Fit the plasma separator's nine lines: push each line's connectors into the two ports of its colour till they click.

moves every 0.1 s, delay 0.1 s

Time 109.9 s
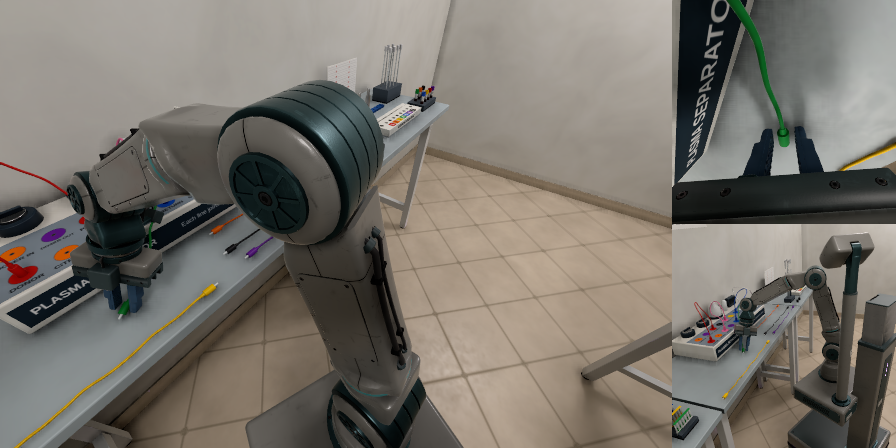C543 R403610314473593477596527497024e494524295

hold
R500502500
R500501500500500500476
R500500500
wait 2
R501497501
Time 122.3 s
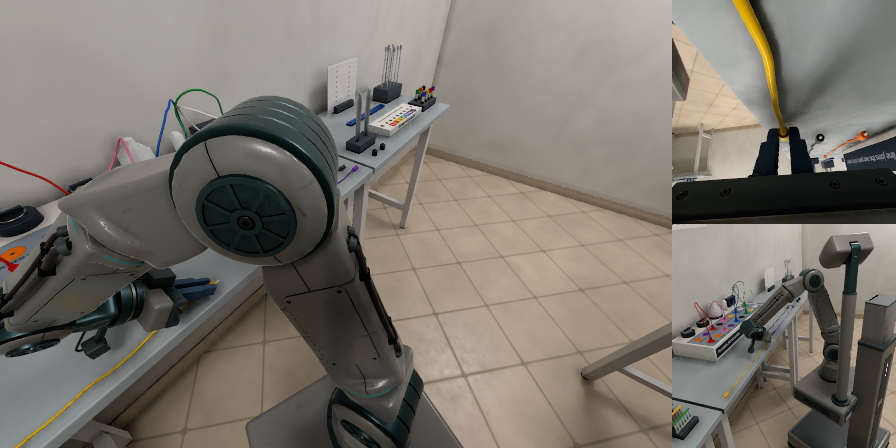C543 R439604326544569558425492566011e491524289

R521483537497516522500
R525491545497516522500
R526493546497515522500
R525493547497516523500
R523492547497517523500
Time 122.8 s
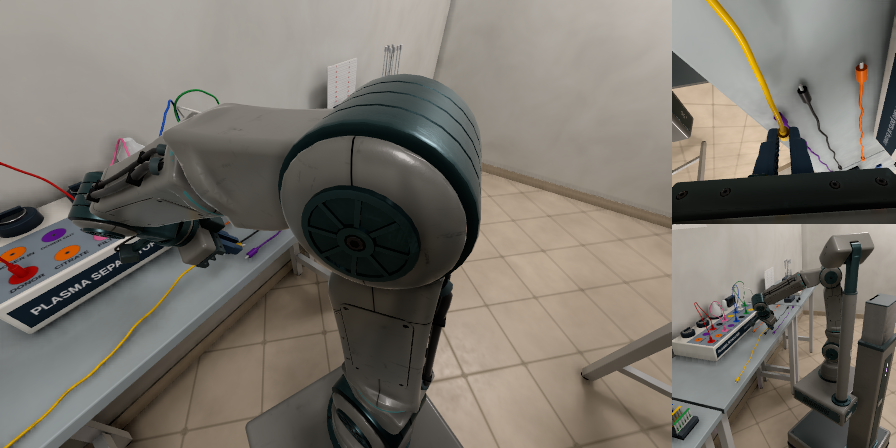C543 R452599347527586543454473585011e509520282

R517490545497517524500
R510487541497518525500
R500482535497518526500
R488479527496518526500
R472475514496518525500
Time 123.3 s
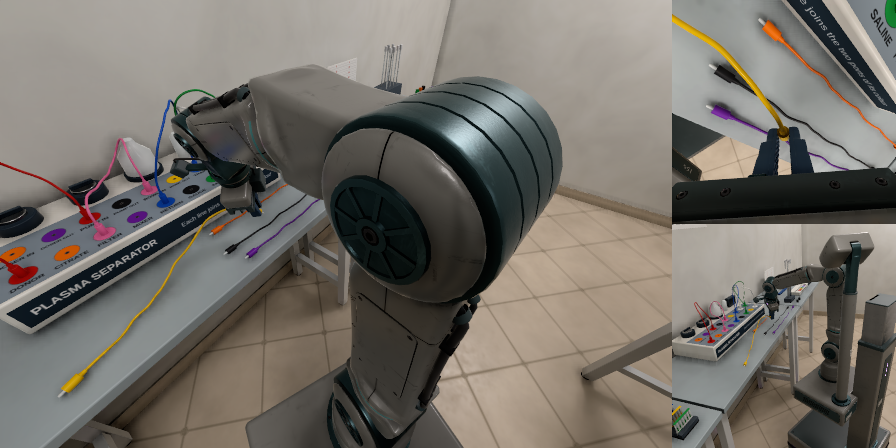C543 R455591366498594533497467594011e512520282

R459473505496517524500
R449473501497517524500
R446477504497517524500
R445485513496516524500
R447493522496515523500
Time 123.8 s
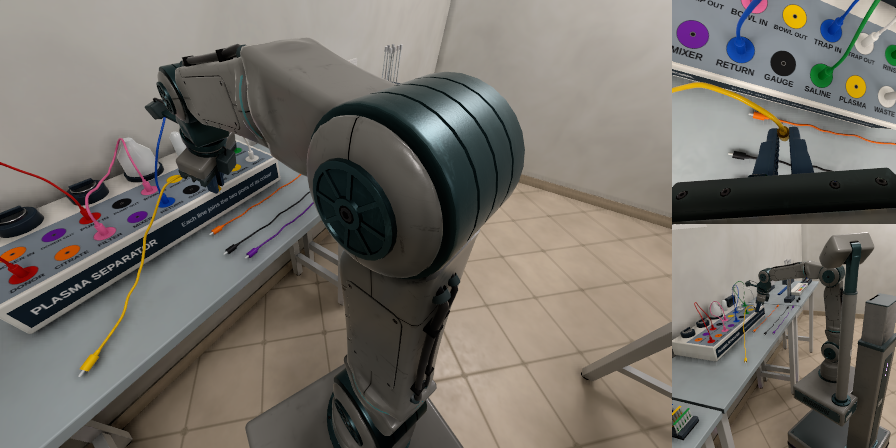C543 R427579371466588532541483590011e508521287

R452500528497513520500
R456503529498511516500
R460505529499508512500
R462507528499506509500
R464507527499505507500
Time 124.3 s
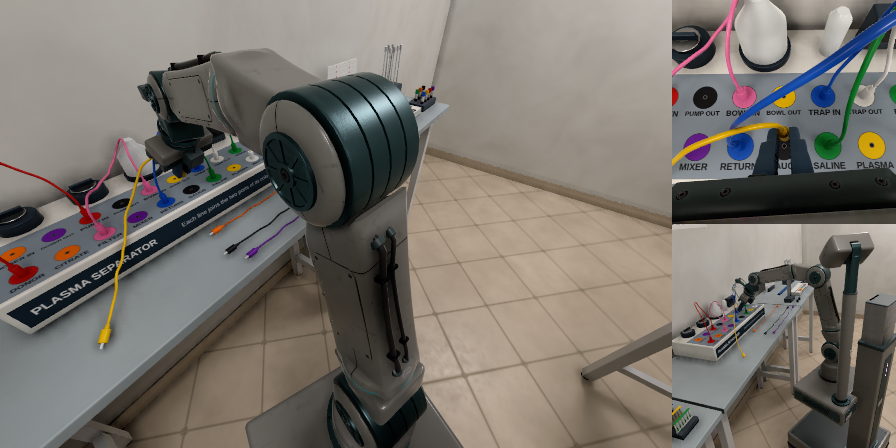C543 R406581386452580536557497582011e497524301

R467506525500505506500
R479504516500503504500
R492501505
R500499500
hold
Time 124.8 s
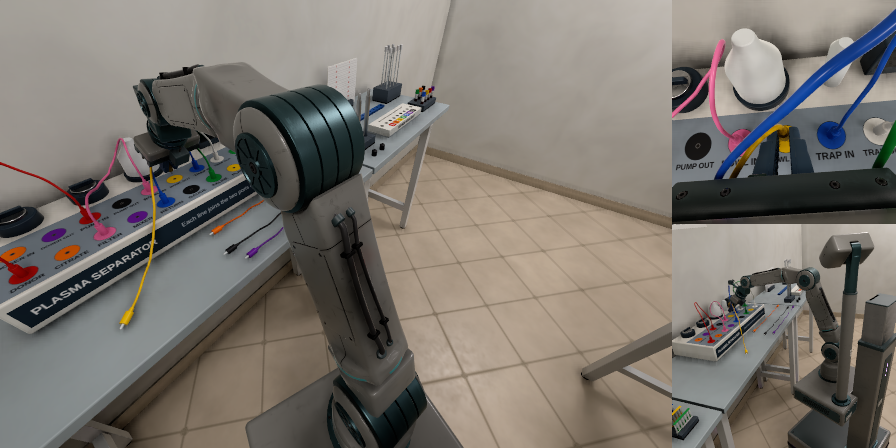C543 R399582391450578538560500580011e491528308

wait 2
R500505501
R500510502
R500511502
R500508501
R500506500
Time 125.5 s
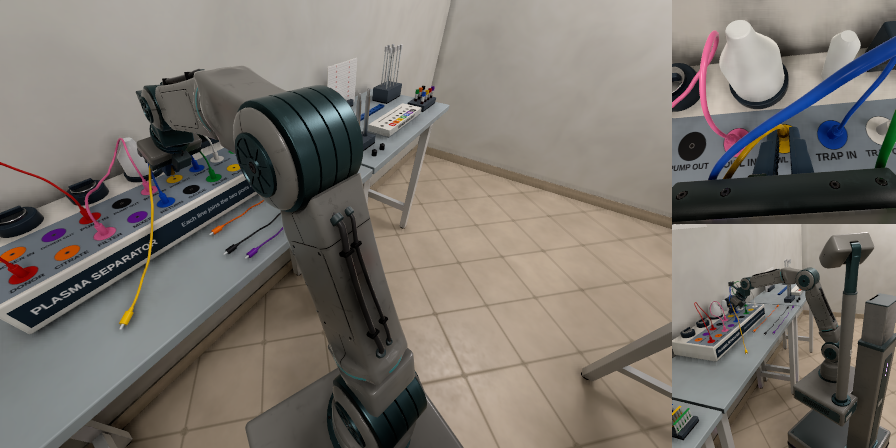C543 R399586392450578538560500580011e491528309

R500507500
hold
hold
hold
R500506501
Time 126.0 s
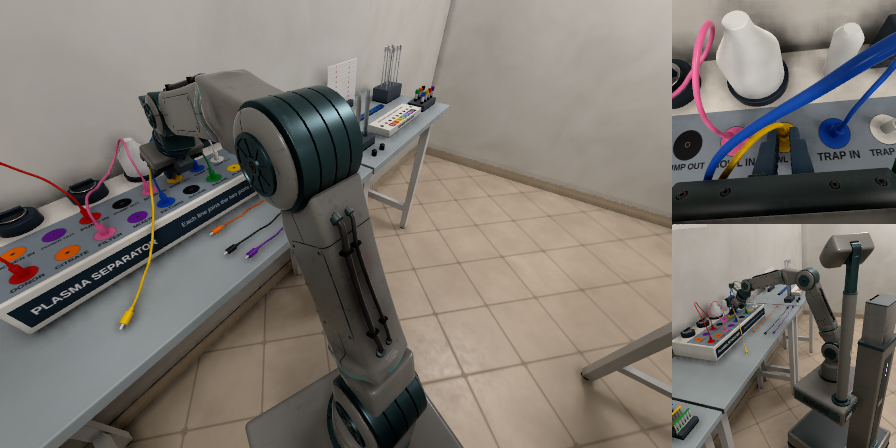C543 R399587392449577538560500580012e490528309

R499510501
R499513501
R499514501
hold
hold
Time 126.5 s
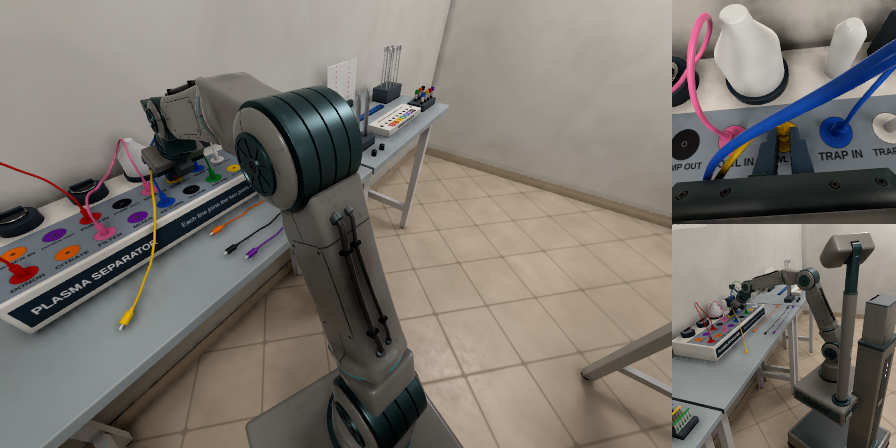C543 R398589392449576539560500580012e490528309

R500507502
R500502501
R500500501
R501499501
hold
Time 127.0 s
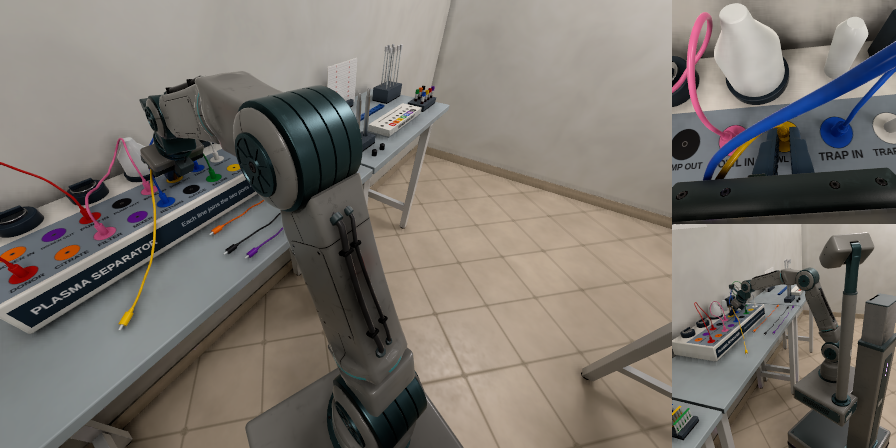C543 R399589391450578538560500580012e491528309

hold
R500500501
R500501500500500500510
hold
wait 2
R503500498
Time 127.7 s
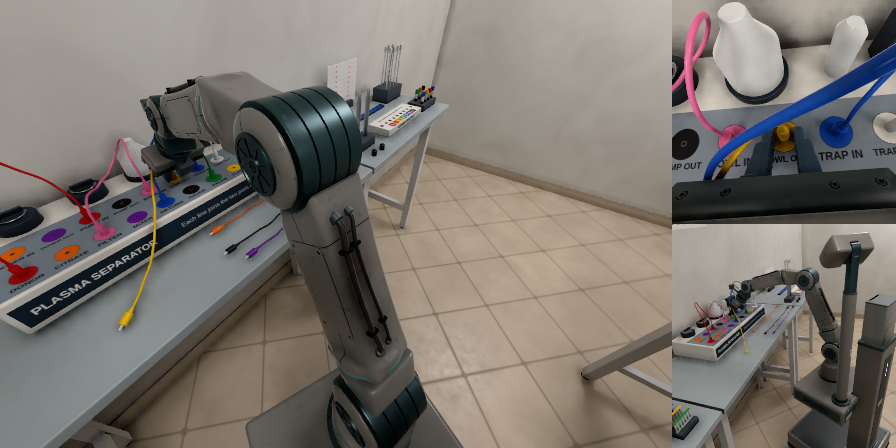C543 R399589391450578538560500580022e490528309

R517498487498502499500
R534494475495503498500
R544491467493504498503
R546492466491505497500
R547494464487507496500
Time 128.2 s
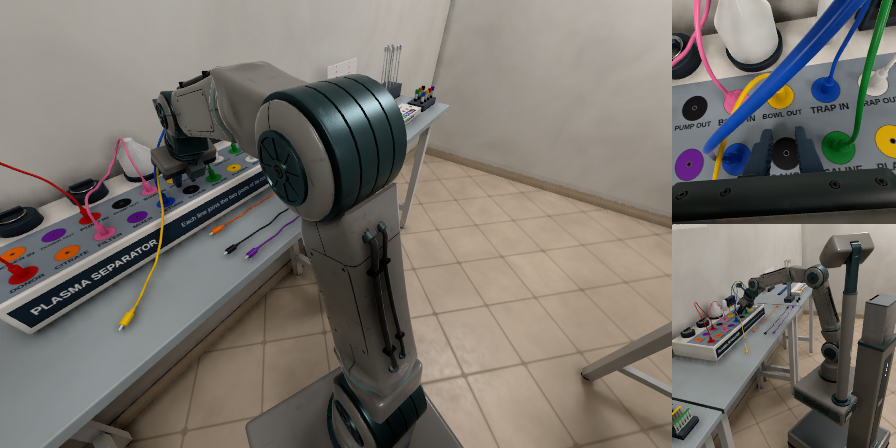C543 R414586379454582533564505576025e501523297

R546495461483508495500
R535499454478511493500
R519502446475513492500
R500504441474514492500
R487505440474513492500
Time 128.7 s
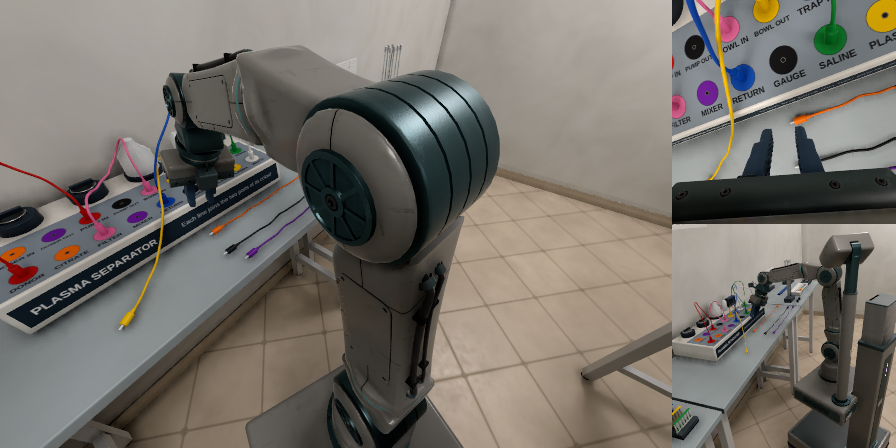C543 R428586355467594509579523557025e508521287

R477506442475512492500
R473507443476512493500
R471506444477512493500
R471506445477512494500
R471508448477512494500
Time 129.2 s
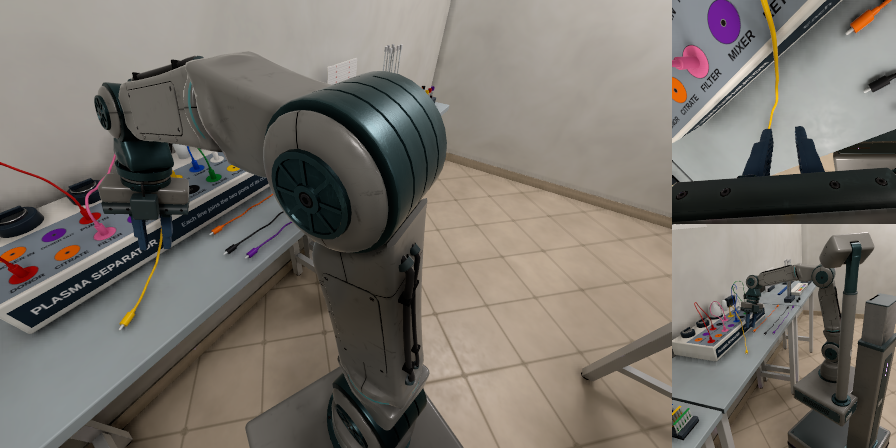C543 R415589327477594476592529526025e501522292

R475512452478511494500
R482523466480510494500
R491531481484509495500
R497523494490506498500
R499509499
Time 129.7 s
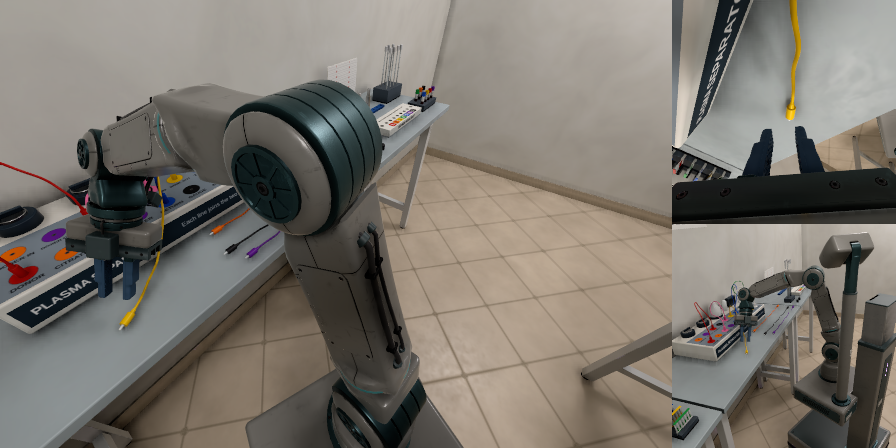C543 R407600311478585452597526501025e493525298

hold
hold
R500502499496504498507
R501503498491509495500
R501505499489512494500
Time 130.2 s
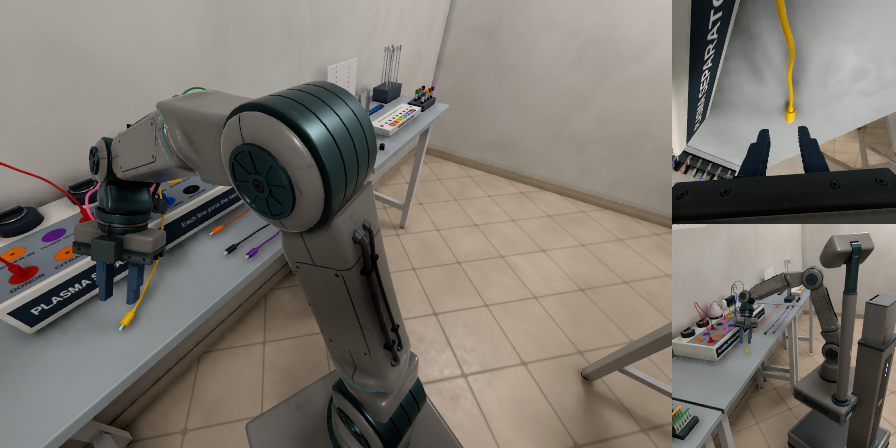C543 R407600311478583448597523495032e492525299

R501505498489513494500
R500505498489513494500
R500504498489512494500
R500504499489512495500
R500505498489512495500
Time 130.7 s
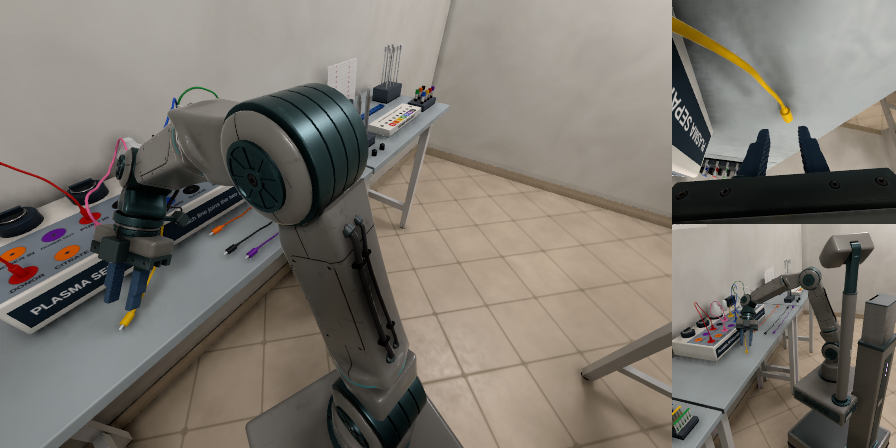C543 R407603310472573438594508467032e491526302

R499508498490511495500
R498511496492509496500
R498514495495505498500
R498514495498502499500
R499513497
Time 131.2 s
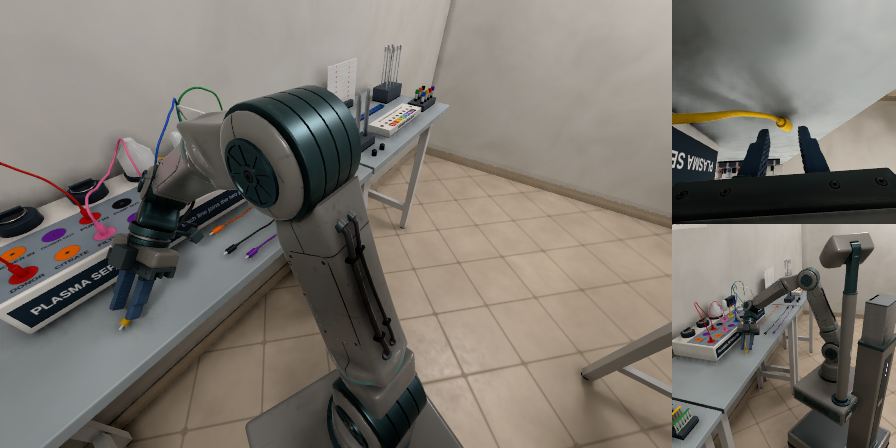C543 R406609308469568434590500457032e489527305

R500510499
R500506500
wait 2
R500502500
R500501500501500500468
hold
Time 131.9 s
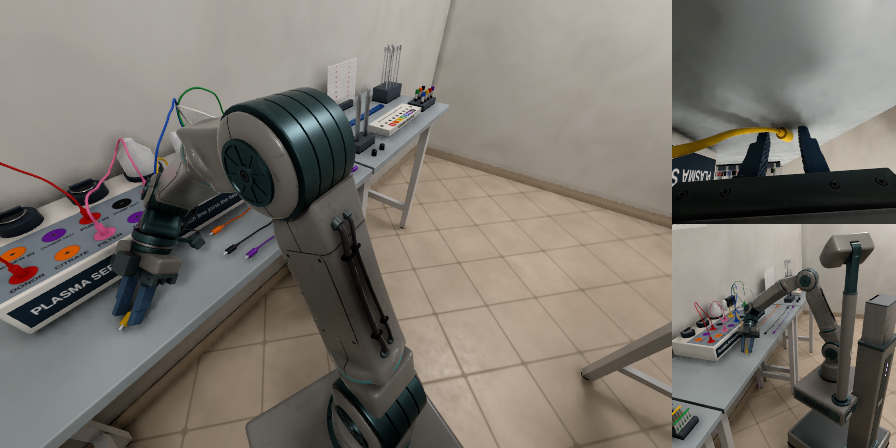C543 R406610308469568434590500457015e489528305

hold
hold
R500498502502499500500
R503485507509495501500
R507471516518490503500
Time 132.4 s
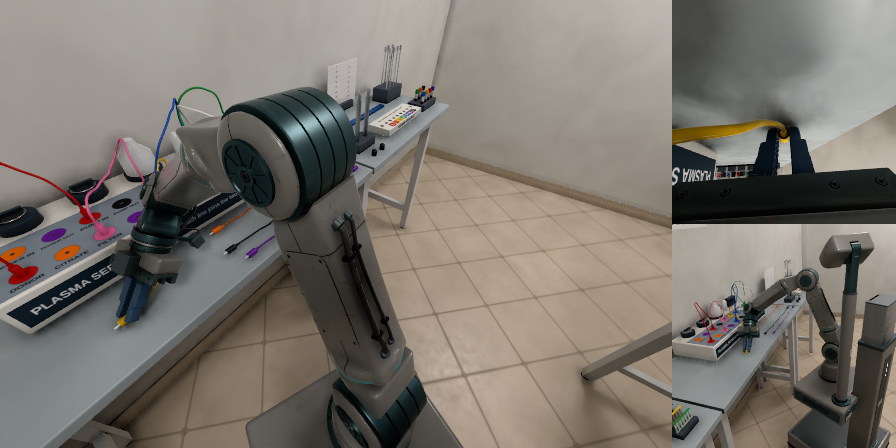C543 R407607310471573438592504461012e490527304

R515469530524486504500
R520477543525485504500
R523483552525486503500
R524485554525486503500
R524486554525486504500
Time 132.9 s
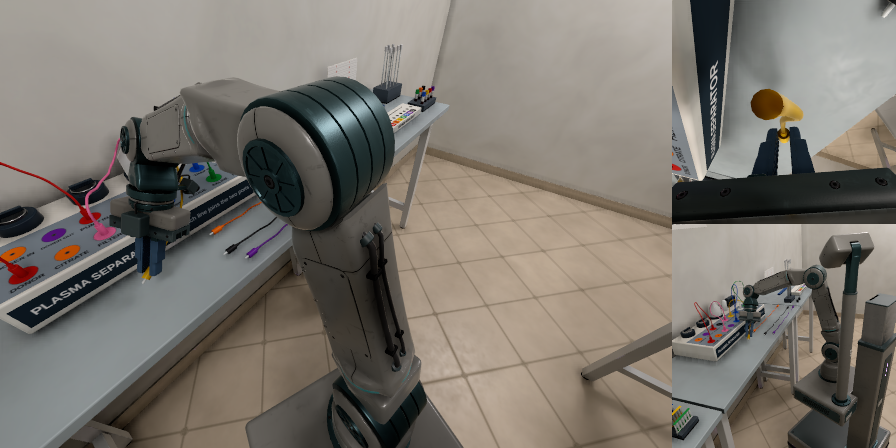C543 R417596333478592468597521492012e497524298

R524485554525486504500
R524484554525486504500
R523484554525486503500
R522484555525486503500
R522483555526486504500
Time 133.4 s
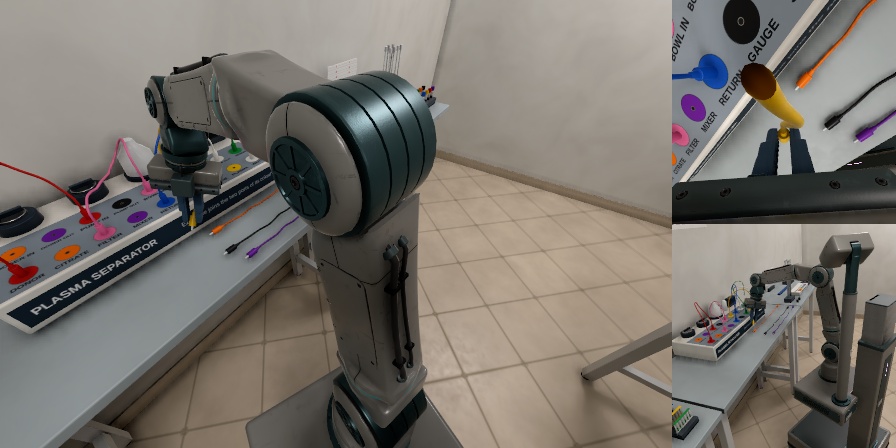C543 R428588358476597500594524523012e503522294

R522483554526486504500
R522482554525486504500
R521482554525486504500
R518484554525487504500
R508489551523488503500
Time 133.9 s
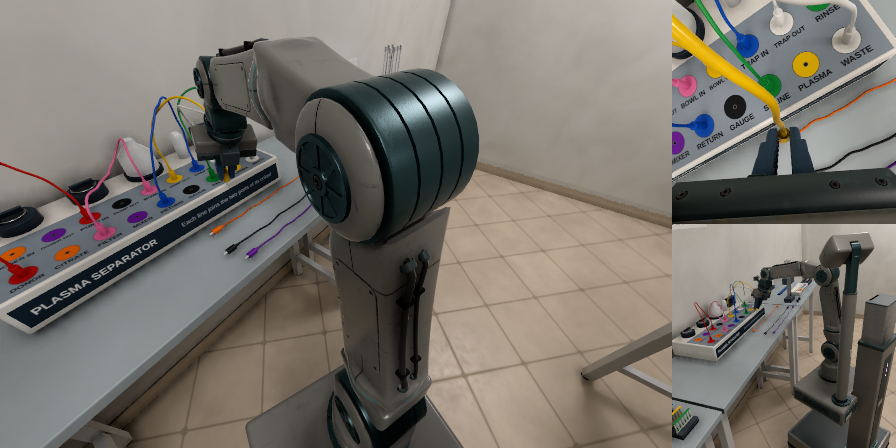C543 R439580385465587534583513554012e507521292

R496497548520489503500
R483506542516492503500
R477510534512494502500
R482508519
R492504507502499501500
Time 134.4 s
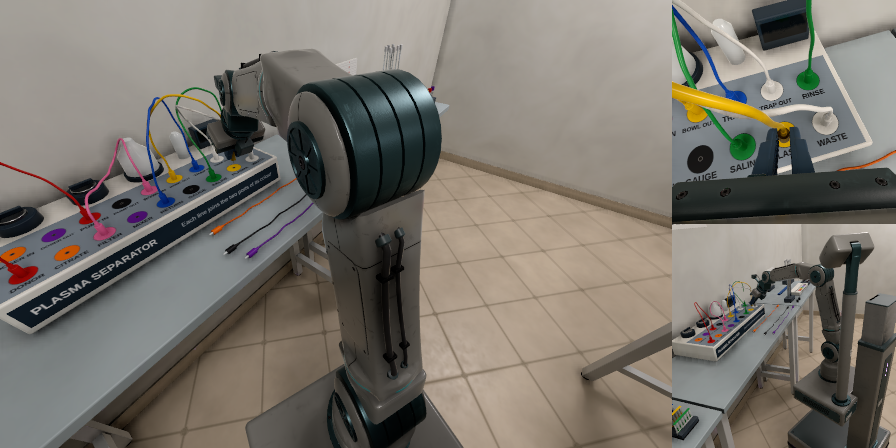C543 R433582404456576549574500567012e503523301

hold
hold
hold
hold
hold
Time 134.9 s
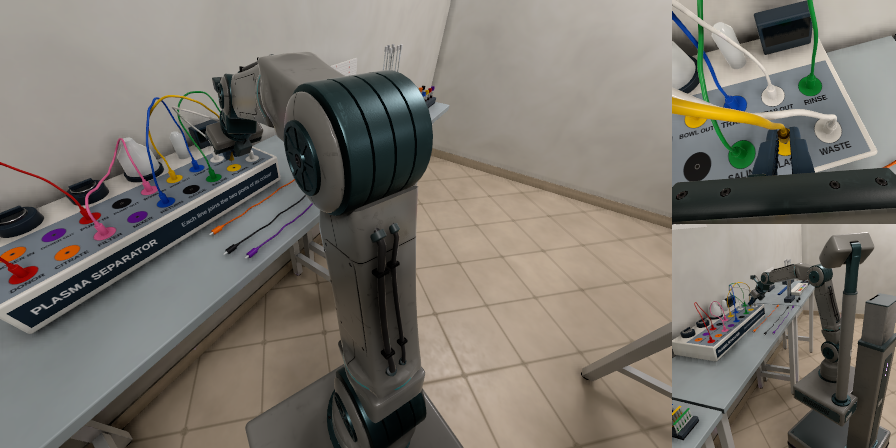C543 R432582405456575549574500567012e503523301

hold
R501504500
R501508500
R501509501
R500507501
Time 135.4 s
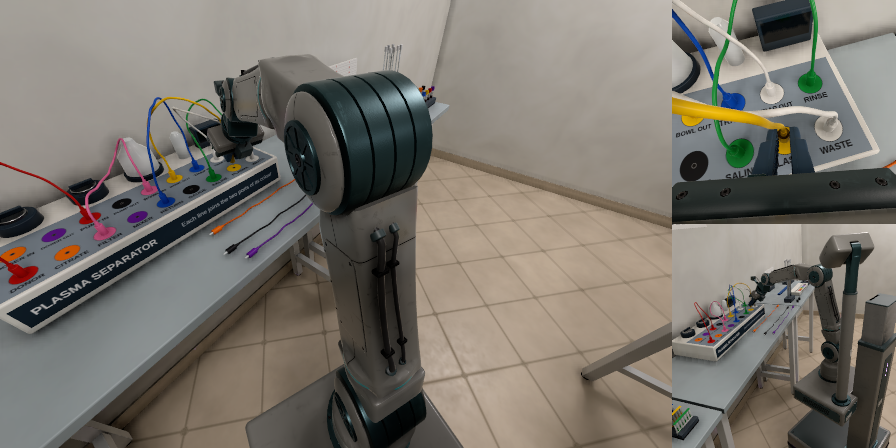C543 R433584405456575549574500567012e503524302

R500507500
R500507499
R501505500
R501503500
hold
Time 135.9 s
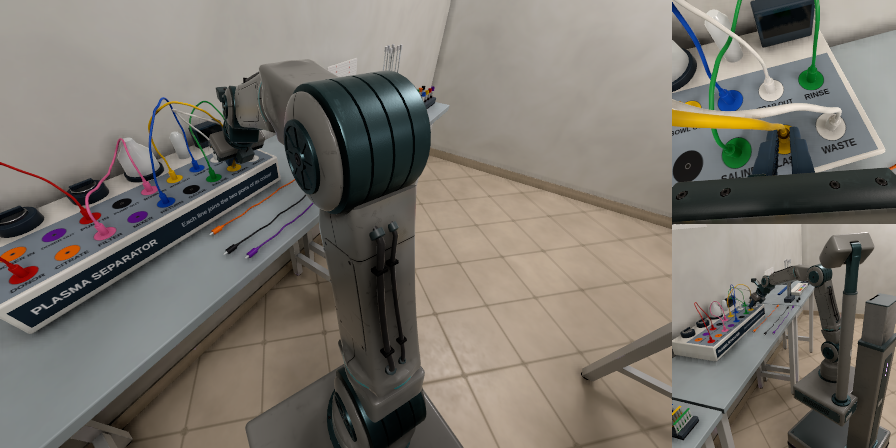C543 R432586405455575549574500567012e503524302

hold
R500506501
R499510501
R499513501
R499514501
R499512502
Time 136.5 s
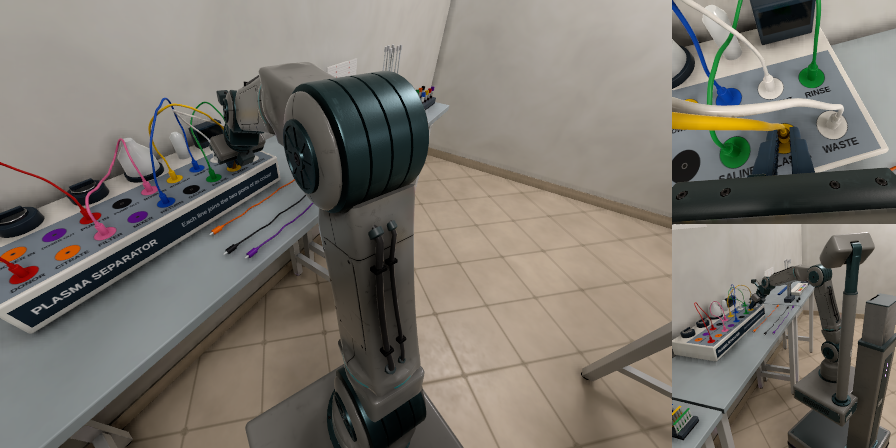C543 R432588405455574550574500567012e503524303

R500510502
R500506501
R500501501
R501499500
R501498500
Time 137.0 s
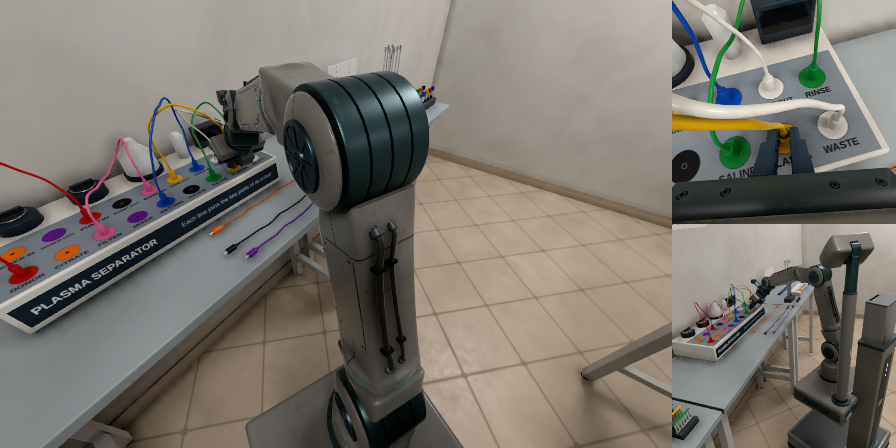C543 R432588405455575549574500567012e503524302

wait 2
R500499500
R500501500500500500510
R500501500501500500509
hold
R500500500500500500500
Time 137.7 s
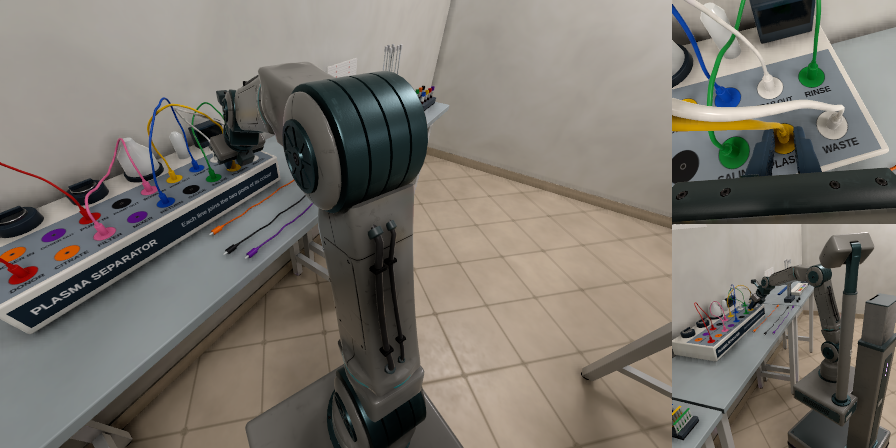C543 R432588405456575549574500567021e503524302

R502499498499501500500
R512491486494503500500
R524482472489506500500
R531479464483510499500
R530484462479513498500
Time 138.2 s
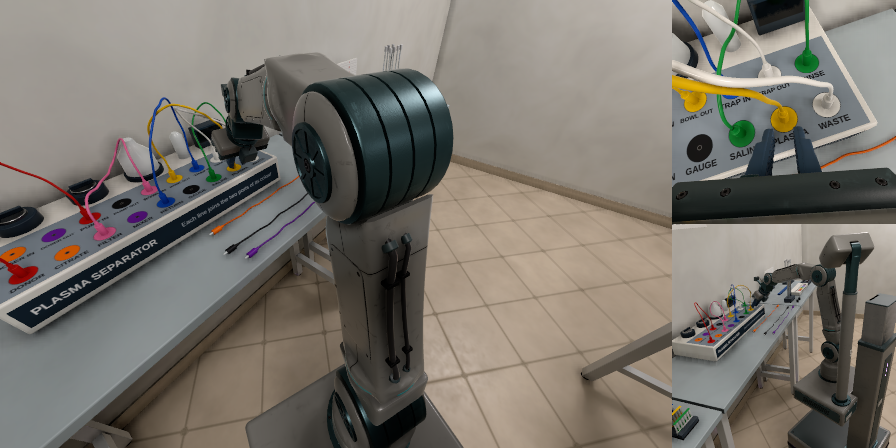C543 R442581394461583540581510558021e507522295

R525492463476514498500
R521499464474515499500
R517505467473516499500
R513509469472517498500
R510510470472516498500
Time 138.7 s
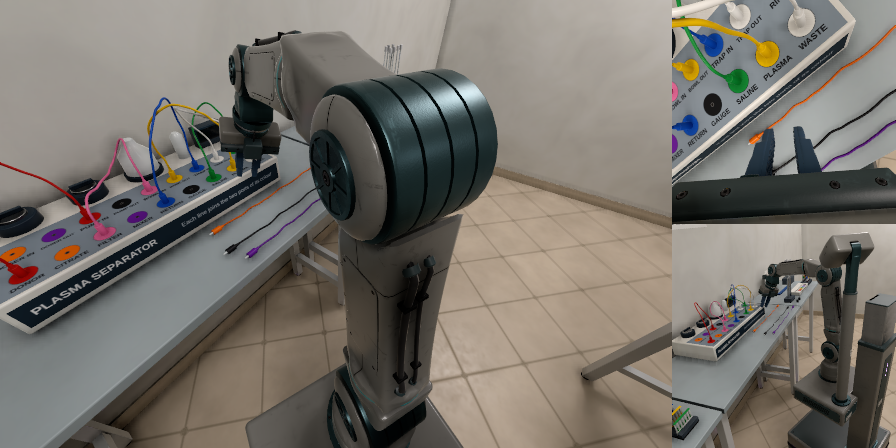C543 R451582376470595509593527524021e509521292

R508511471473516498500
R506510471473516499500
R503510472473516499500
R499511475473516499500
R495511477473516498500
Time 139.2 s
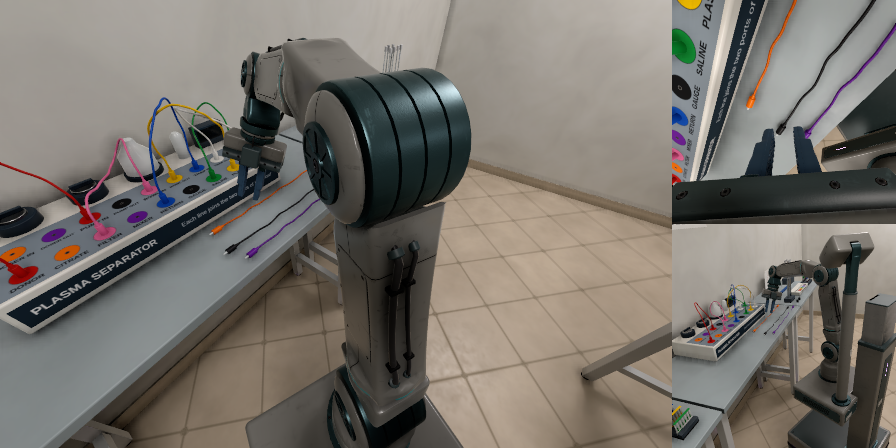C543 R452587363469592477595528487021e507522297

R489511479473516498500
R484512481473516499500
R482515482473516499500
R483519485474516499500
R488526489476514499500
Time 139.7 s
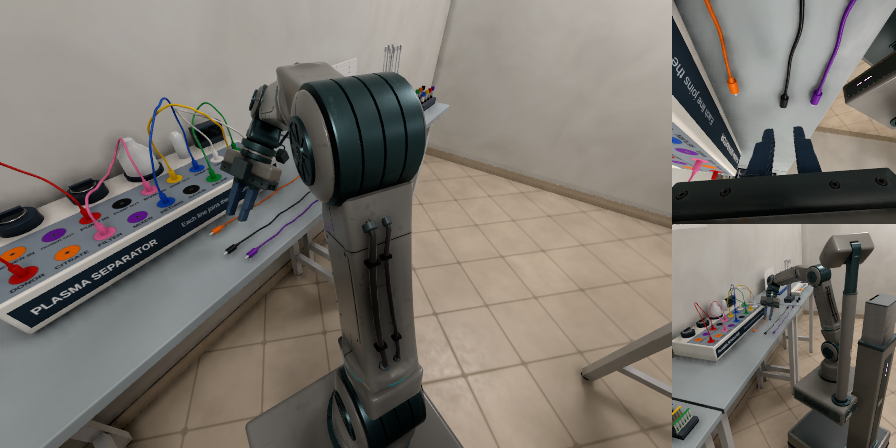C543 R444595353459573445585509448021e502525307

R493530494480512499500
R497522498488507499500
R499509500496503500500
R500500500
hold
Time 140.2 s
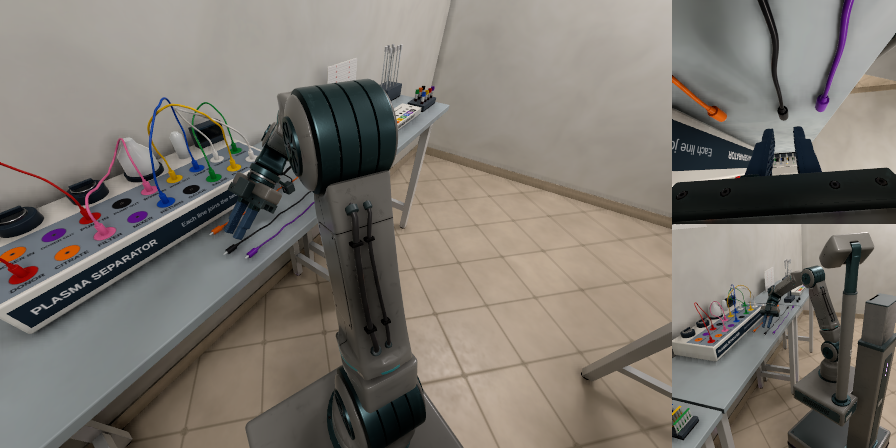C543 R443602352454564439580500440021e500528314

R500501499
R497508495500499500500
R494516492500498500500
R493518492
R496515495
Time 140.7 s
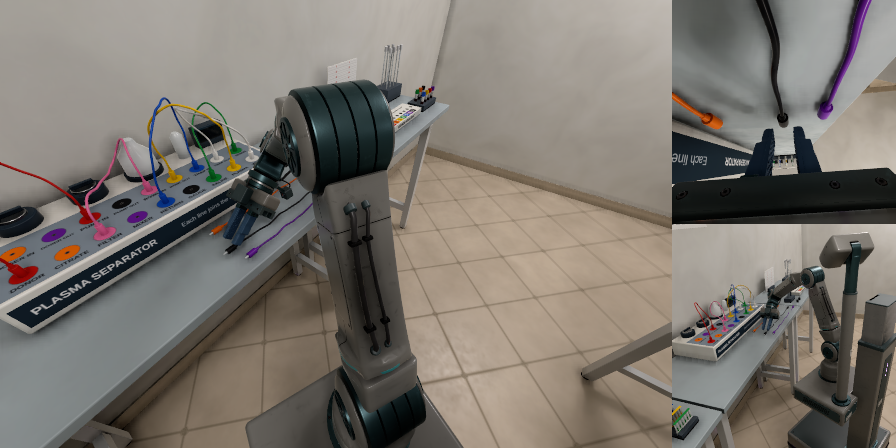C543 R441607350455564438581500441021e499528315

R499512497
R499509499
R500505500
hold
hold
R500502500
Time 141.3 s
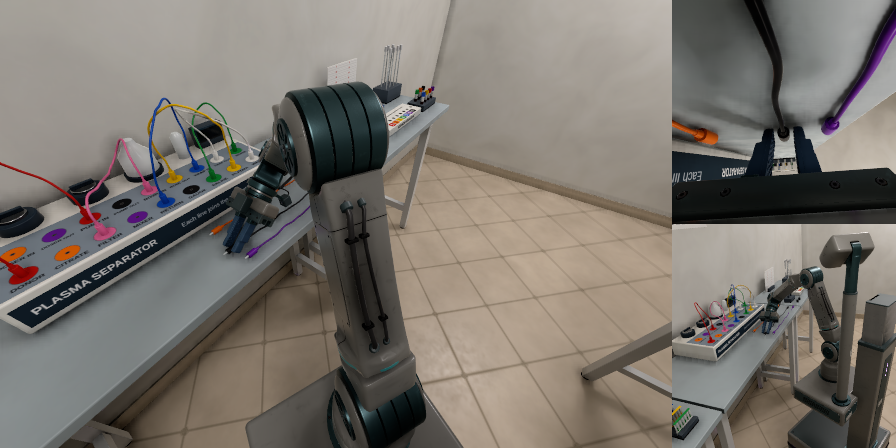C543 R441610349455564438581500441021e498529316

R500501500501500500479
hold
hold
R499501500500500499500
R499498499501499500500
R496485494506496501500
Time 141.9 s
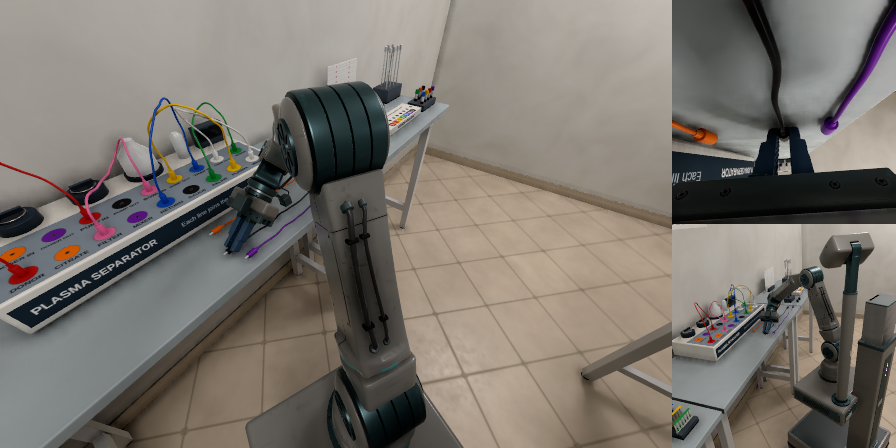C543 R441610349455564438581500442011e498529315

R492472487513492502500
R485473473517489502500
R478484462517488503500
R473493455516488503500
R473495454516488503500
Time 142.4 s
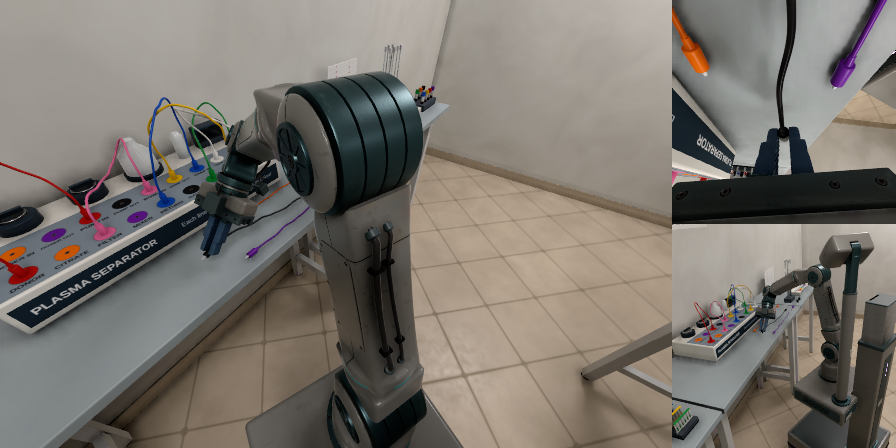C543 R431600332463579451591518462011e502523298

R473495454517488502500
R473495454517488502500
R472494454518488503500
R471493456518487504500
R472490461521485504500
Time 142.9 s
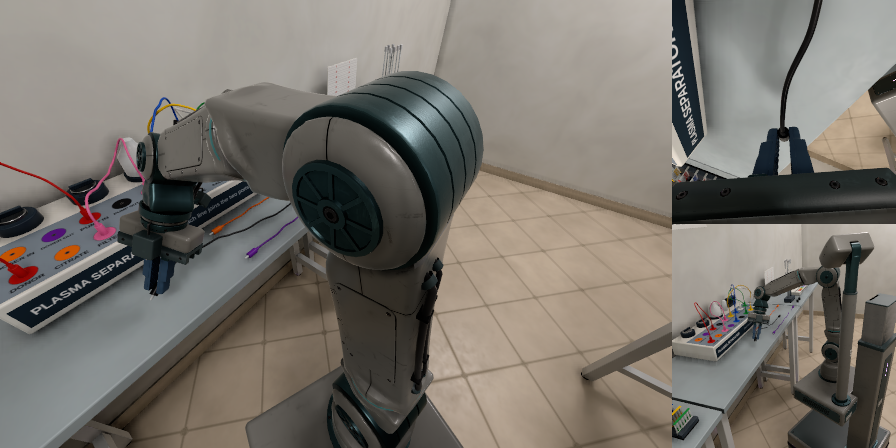C543 R418598312468589468595529488011e507520285

R473487470524483504500
R479483487525482504500
R486481505525482504500
R495479528524483504500
R502478543523484504500
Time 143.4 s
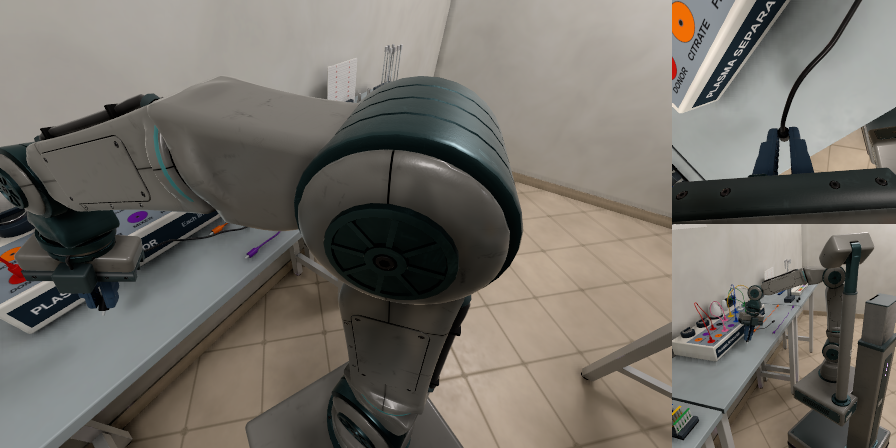C543 R409588311467594501589531535011e509520280

R506479553520486504500
R507481556519488503500
R503482557519488503500
R497484557519488503500
R484490553518487503500
